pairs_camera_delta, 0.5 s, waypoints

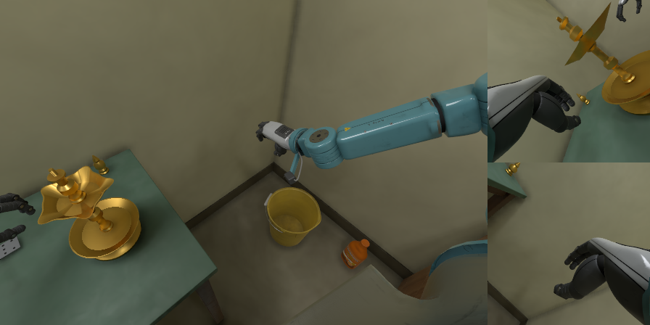R 76 -53 685, -7 23 97, -66 -74 13, 46, tips 15 16 124, 21 77 125, 4 77 125. L -472 122 492, 0 16 99, -25 96 -15, 22, tips 15 -28 124, 21 -65 125, 4 -66 126. Base. Head -28 49. Camera 573, 0 -66 -75

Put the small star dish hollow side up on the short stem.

R: position x=+0 y=+0 z=+0 grip=+1 thumb thumb_x=+0 thumb_y=+0 thumb_z=+0 index index_x=+0 index_y=+0 index_z=+0 middle middle_x=+0 middle_y=+0 middle_z=+0 | L: position x=-9 y=+53 z=+29 rotation rx=+4.2 ry=-3.8 rz=-16.7 thumb thumb_x=+0 thumb_y=+0 thumb_z=+0 index index_x=+0 index_y=+0 index_z=+1
